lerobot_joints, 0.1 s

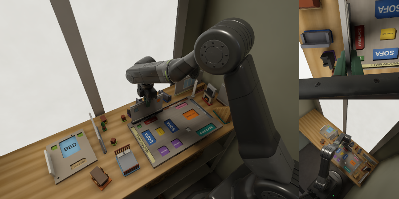R joints -16 46 71 0 62 109, 632 96 126, 1 1 -100, -100 5 -1, 8. Torso joints 445. Base. Camera 130 400 731, 60 -38 -70, -55 -84 -2
{"j1.pos": -16.0, "j2.pos": 46.2, "j3.pos": 71.0, "j4.pos": 0.2, "j5.pos": 62.2, "j6.pos": 108.7, "grip.pos": 7, "t1.pos": 444.6, "forward.pos": 0.0, "left.pos": 0.0, "turn_left.pos": 0.0}

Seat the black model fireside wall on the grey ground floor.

{"j1.pos": -16.0, "j2.pos": 46.6, "j3.pos": 71.0, "j4.pos": 0.2, "j5.pos": 61.8, "j6.pos": 108.7, "grip.pos": 0, "t1.pos": 444.6, "forward.pos": 0.0, "left.pos": 0.1, "turn_left.pos": 0.0}
